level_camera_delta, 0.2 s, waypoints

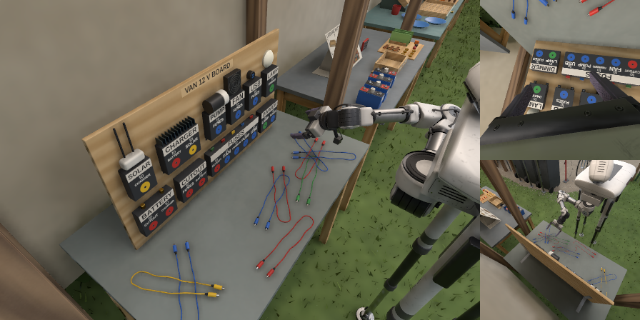R 231 687 934, -51 57 64, -55 36 -76, 110. Base. Camera 946, -1 68 73, 100 1 0

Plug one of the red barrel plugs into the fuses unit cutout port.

R499561480473503494500
